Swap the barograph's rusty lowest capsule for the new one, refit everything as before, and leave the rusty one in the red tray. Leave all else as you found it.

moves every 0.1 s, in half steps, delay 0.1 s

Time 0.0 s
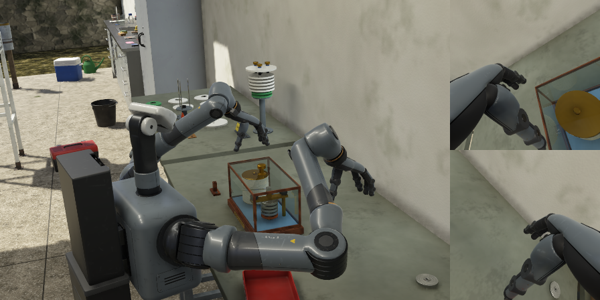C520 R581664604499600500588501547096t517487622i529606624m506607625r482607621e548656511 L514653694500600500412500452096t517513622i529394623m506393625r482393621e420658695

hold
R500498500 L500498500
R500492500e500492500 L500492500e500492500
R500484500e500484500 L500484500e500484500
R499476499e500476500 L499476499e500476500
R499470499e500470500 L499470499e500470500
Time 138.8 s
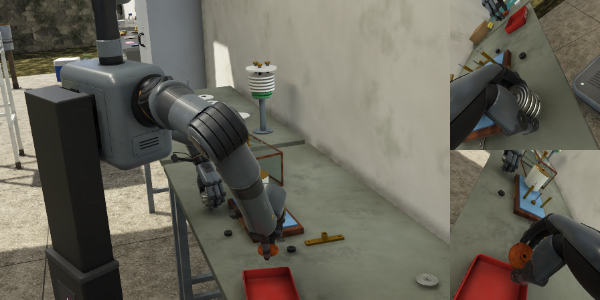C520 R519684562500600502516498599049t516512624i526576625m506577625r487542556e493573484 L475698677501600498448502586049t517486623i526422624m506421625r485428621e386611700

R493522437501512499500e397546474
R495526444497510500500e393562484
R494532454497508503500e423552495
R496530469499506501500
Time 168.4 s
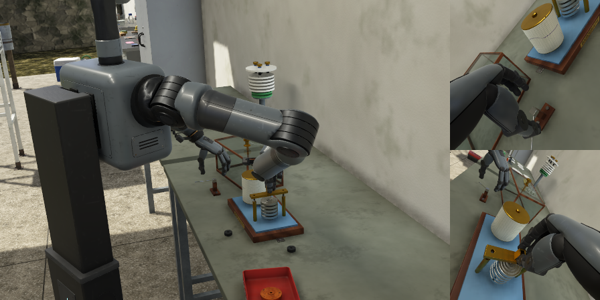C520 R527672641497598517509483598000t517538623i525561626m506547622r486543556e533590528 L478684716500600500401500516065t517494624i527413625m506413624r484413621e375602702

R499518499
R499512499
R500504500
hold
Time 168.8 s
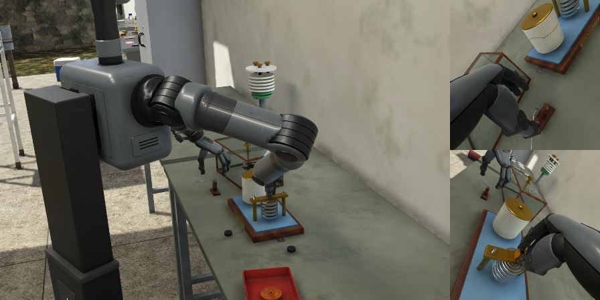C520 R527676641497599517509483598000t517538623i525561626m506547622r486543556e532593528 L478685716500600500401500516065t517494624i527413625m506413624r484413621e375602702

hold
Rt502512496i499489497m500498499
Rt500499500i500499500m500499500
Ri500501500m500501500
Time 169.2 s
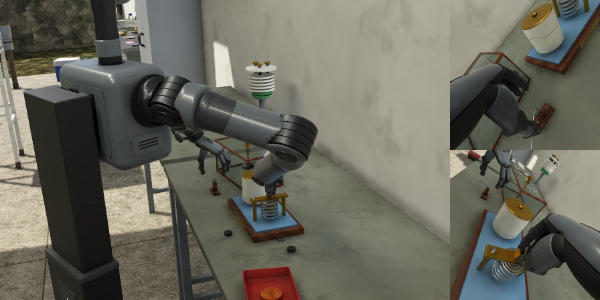C520 R527676641497598517509483598000t517538623i525561626m506547622r486543556e532593528 L478684716500600500401500516065t517494624i527413625m506413624r484413621e375602702

Rt500499500i500501500m500502500
Rt500499500i500502500m500503500
R500496500t500498500i500502499m500503500
R500476500t500491500i501507499m500516501r500499504
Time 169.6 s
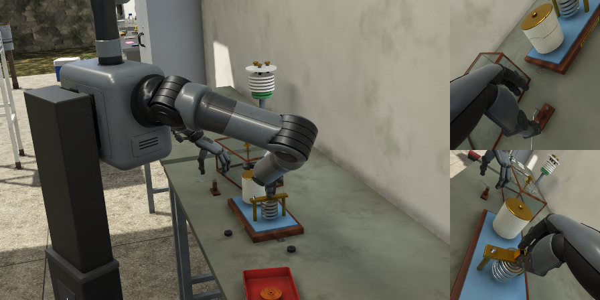C520 R527676641497598517509483598005t516535623i525564626m506549623r486543556e532593528 L478684716500600500401500516065t517494624i527413625m506413624r484413621e375602702

R499458499500498500500t500486500i501510499m500522501r500497506
R501464490497486500500m500519501r500498507
R504480484497472500500i500503500m500510501r500499506
R505486483497466500500r500500505
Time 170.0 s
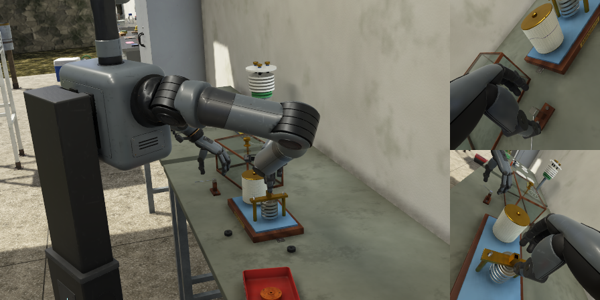C520 R527669639496599516501484599033t516523623i526573625m506571624r487540563e534586528 L478684716500600500401500516065t517494624i527413625m506413624r484413621e375602702

R506490481497466500500i500499500
R508496483499466499500
R508504483497466497500
R509508478497466497500e506432573
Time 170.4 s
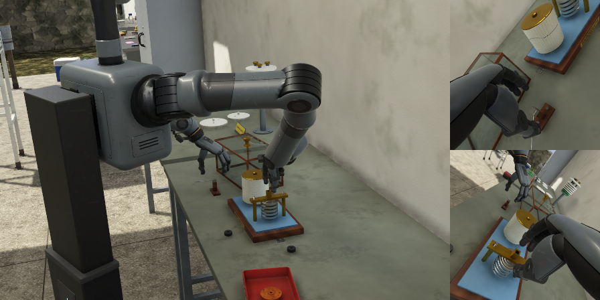C520 R528667636493599514475485596035t516521623i526572625m506572624r487540566e537567537 L478684716500600500401500516065t517494624i527413625m506413624r484413621e375602702

R510508477496464499500e503458559
R507512477496462499500e502480548
R508522467496444496500e504500549
R511532456496420496500e507524549
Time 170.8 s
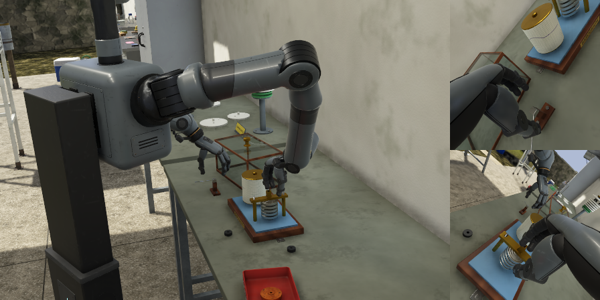C520 R530669631492599510448487584035t516521623i526572625m506572624r487540566e538557550 L478684716500600500401500516065t517494624i527413625m506413624r484413621e375602702

R513542447494408495500e509550541
R514550446495404493500e509568532
R514554446498404493500e505574527
R513556444498404493500e501574523 Le500504500
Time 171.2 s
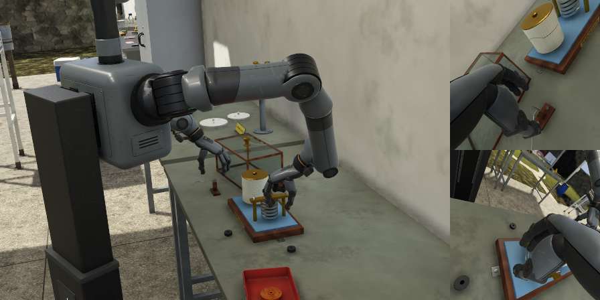C520 R533678619493600501406493532035t516521623i526572625m506572624r487540566e540566558 L478684716500600500401500516065t517494624i527413625m506413624r484413621e376602702

R512560446501406493500e497564530
R512562448503408494500e494554533
R509558460503424494500e493540529 Le502492504
R507552471503444497500
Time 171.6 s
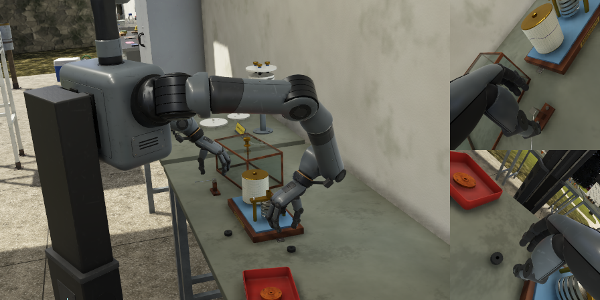C520 R536691607498600499407498464035t516521623i526572625m506572624r487540566e539580564 L478685716500600500401500516065t517494624i527413625m506413624r484413621e375602702

R502534486501470499500
R500514494501490499500
hold
hold
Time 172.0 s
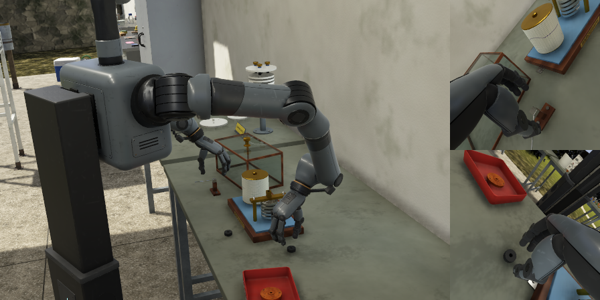C520 R537697604499600500415499447035t516521623i526572625m506572624r487540566e538584568 L478684716500600500401500516065t517494624i527413625m506413624r484413621e376601703

hold
hold
R506510487
R512522475
R509530478
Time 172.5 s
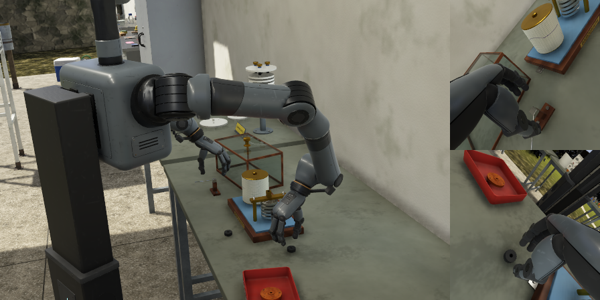C520 R537698603499600500415500447035t516521623i526572625m506572624r487540566e539584567 L478685716500600500401500516065t517494624i527413625m506413624r484413621e376601703

R504530493
R500518500
hold
R499500501
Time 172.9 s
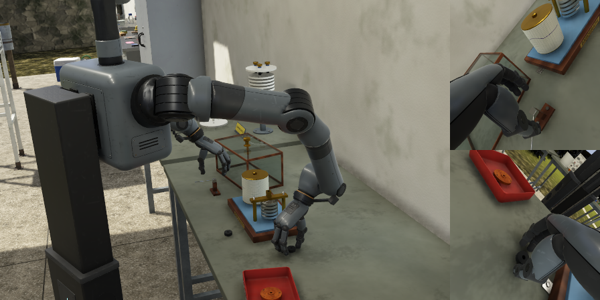C520 R539703601499600500415499447035t516521623i526572625m506572624r487540566e538589567 L479684716500600500401500516065t517494624i527413625m506413624r484413621e376601703

hold
Rt500503500i500496500m500498500
Rt500505500i499494500m500496500
Ri499494500m500495500
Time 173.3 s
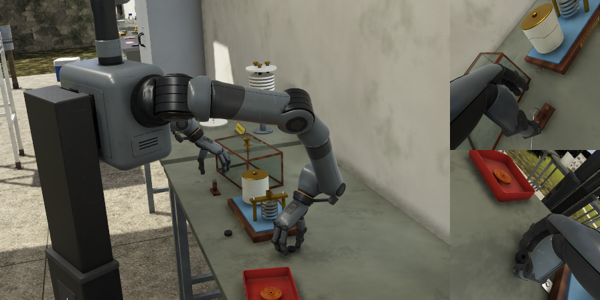C520 R538703601499600500415500447034t516521623i526572625m506572624r487540566e538589567 L478684716500600500401500516065t517494624i527413625m506413624r484413621e376601703

Rt500504500i499494499m500495500
Rt500504500i499494499m500495500
Rt500504500i499494500m500495500
Rt500499500i500501500m500495500
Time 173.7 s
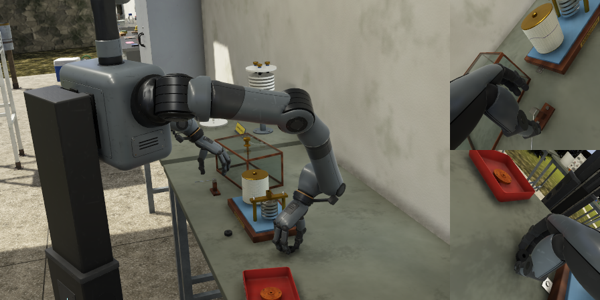C520 R538703601499600500415500447022t516527623i525564624m506566624r487540566e538589567 L478684716500600500401500516065t517494624i527413625m506413624r484413621e376601703

Rm500495500
Rt501508498i500496499m500498499r500500499
Rt502516496i499492498m500496498r500500497
R500496500500498500500t501512497i499494499m500498498
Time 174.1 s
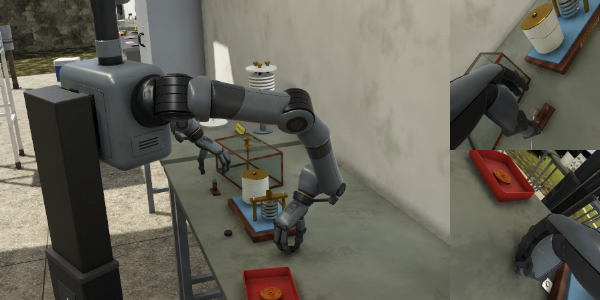C520 R538703601499600500415500447020t516526624i525563624m506562625r487540566e538589567 L478684716500600500401500516065t517494624i527413625m506413624r484413621e376601703

R499476507500486500500t501512497i500494498m500496498r500500497
R499456518500468500500t501513497i499493498m500495498r500500497
R500444535500440500500t501514497i499492498m500494498e499466534
R498442547500418500500r500500497
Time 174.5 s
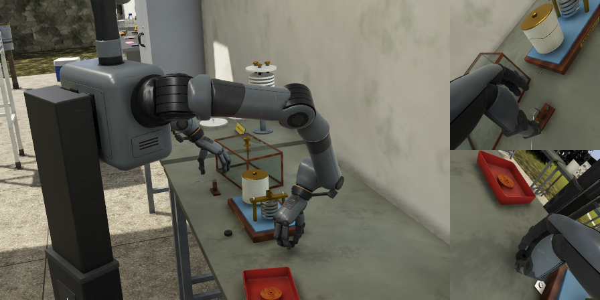C520 R539698603500600500422500437018t516528623i525562625m506563624r487540562e538585569 L479684716500600501401500516065t517494624i527413625m506413624r484413621e376601703

R498442555499406499500t502515496i499491497m500493497
R498448555499404499500t502517495i499490497m500492497r500500497
R498452555499404499500t503519494i499489496m500491496r500501497
R500456554499404499500
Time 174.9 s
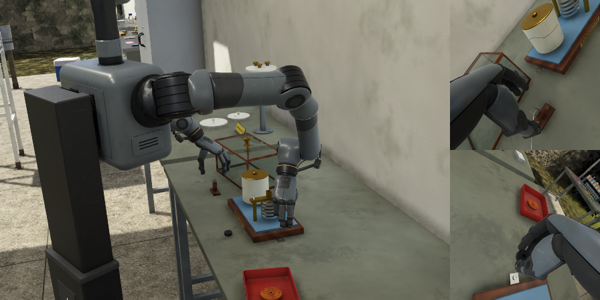C520 R538686614499600500478500403017t516529623i525562625m506563624r487540559e536575581 L478685716500600500401500516065t517494624i527413625m506413624r484413621e376601703

R500458551499406499500r500501499
R498460552500406500500r500501499e478444536
R500462554500406500500e477444531
R498464552499406499500e480444519
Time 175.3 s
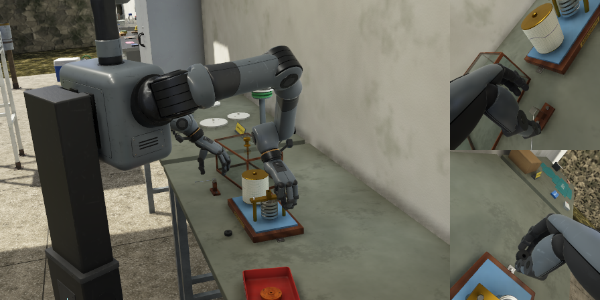C520 R538677626500600500549500413017t516529623i525562624m506563624r487542557e531564590 L478684716500600500401500516065t517494624i527413625m506413624r484413621e376601703

R498468552500406500500e483448509
R500472551500406500500
R501478550500408500500e501470484
R499488548500412500500e507482477
